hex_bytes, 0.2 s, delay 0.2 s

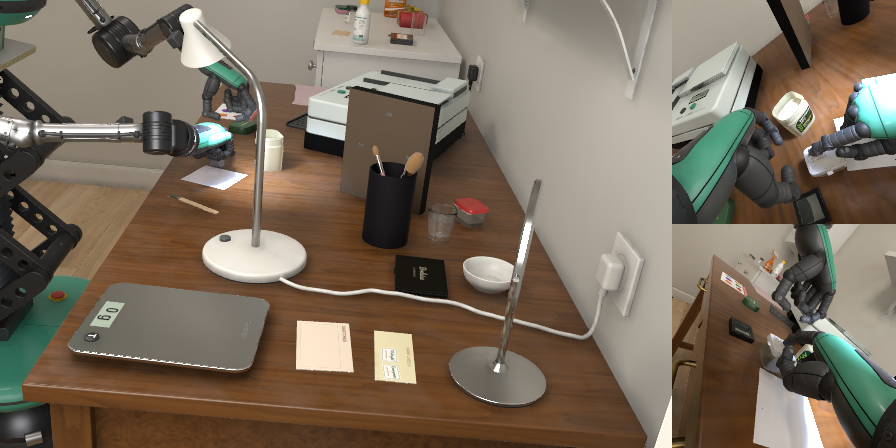R -195 518 1399, 24 86 45, 40 -51 77, 0, tips 33 78 95, 29 111 120, 5 40 64, -10 37 59, -22 38 55. L -182 454 1487, 3 99 -11, -100 4 5, 17, tips 17 -24 106, 17 -70 108, 7 -43 74, -10 -40 66, -22 -39 59. Base. Camera 529, 4 41 91, 100 -9 0

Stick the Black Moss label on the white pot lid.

80A80080F800800800FFF8008008008057F480B800800800800800800800800800800800800800800800D12800800800800800800800800800800800800800800800800800800
